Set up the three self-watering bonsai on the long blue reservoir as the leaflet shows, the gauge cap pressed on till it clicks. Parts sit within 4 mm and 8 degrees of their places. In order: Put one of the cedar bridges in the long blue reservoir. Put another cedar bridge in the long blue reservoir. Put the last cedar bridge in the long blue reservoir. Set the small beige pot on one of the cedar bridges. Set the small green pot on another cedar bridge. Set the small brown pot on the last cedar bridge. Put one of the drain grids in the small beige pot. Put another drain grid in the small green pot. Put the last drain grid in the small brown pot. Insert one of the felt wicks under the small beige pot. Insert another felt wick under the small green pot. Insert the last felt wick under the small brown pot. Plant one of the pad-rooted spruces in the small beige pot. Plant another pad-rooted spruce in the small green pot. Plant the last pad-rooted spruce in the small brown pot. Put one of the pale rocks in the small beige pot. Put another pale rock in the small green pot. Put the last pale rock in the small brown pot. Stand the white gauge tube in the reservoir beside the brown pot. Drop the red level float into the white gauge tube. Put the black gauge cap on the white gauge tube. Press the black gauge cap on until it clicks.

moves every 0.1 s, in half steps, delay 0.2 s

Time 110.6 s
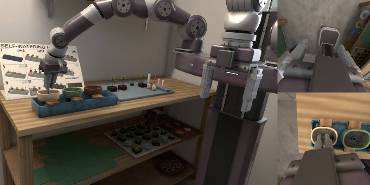C515 R404565467471593521558500582012e479474466 L551531363499600500435500576094e586419388

R503522500
R503512500
hold
hold
R503498500500500500510
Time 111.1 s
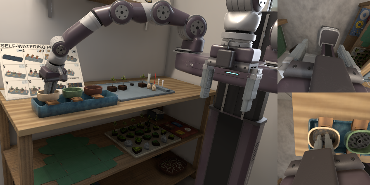C515 R404571467471593521558500582012e478479466 L551531363499600500435500576094e586419388

hold
hold
hold
R503492500
R503472500
R506450503
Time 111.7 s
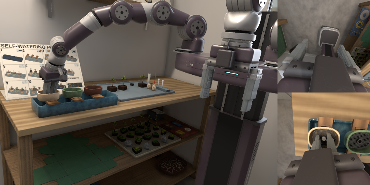C515 R404572467471593521558500582022e478479466 L551531363499600500435500576094e586419388

R520438514499504499500
R537440531497512497500
R558464553494520497500
R576490571494526497500
R586500584494530497500
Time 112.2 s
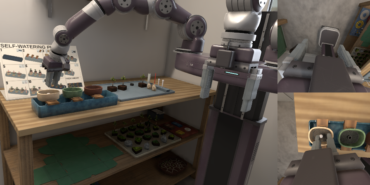C515 R408560470472594521561500579022e481466468 L551531363499600500435500576094e586419388

R591504587493532496500
R593504588494532494500
R594504590494532494500
R594504587496534496500
R594504587497534494500
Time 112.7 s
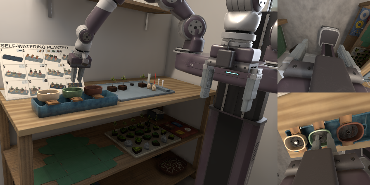C515 R430559492480596522580503560022e487451480 L551531363499600500435500576094e586419388

R594504590497534494500
R593504588499532496500
R594504587499532496500
R594504587499534496500
R593504588500534494500
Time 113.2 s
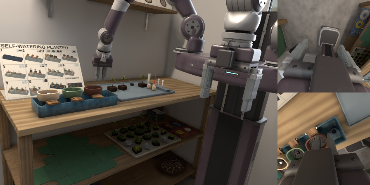C515 R455561516490597522595502533022e496445495 L551531363499600500435500576094e586419388

R591504587501532496500
R593504588501534496500
R593502588501534496500e538502558
R593502588504534496500e539504557
R591502587504532496500e541508555
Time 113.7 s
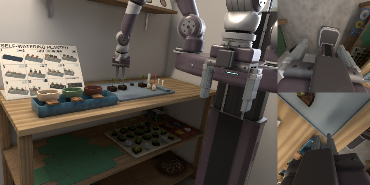C515 R480562540500597522600500502022e506443511 L551531363499600500435500576094e586419388

R593502588504532496500e543508556
R591502590506532497500e543512556
R590504588507534496500
R591502590507534496500
R593502588507532496500
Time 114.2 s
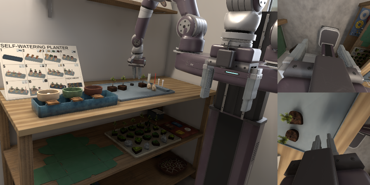C515 R505563564510597523596497471022e518445528 L551531363499600500435500576094e586419388

R590502588507532496500
R590502588509532494500
R591502590510532496500
R590502588510532496500
R587502586510530496500
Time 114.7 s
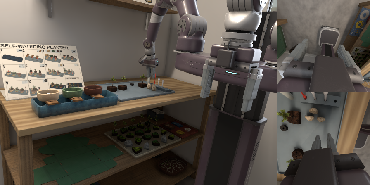C515 R529565588520595523582497443022e531450541 L551531363499600500435500576094e586419388

R572500570509524497500
R551500549507518499500
R527498524506510497500
R510498507
hold
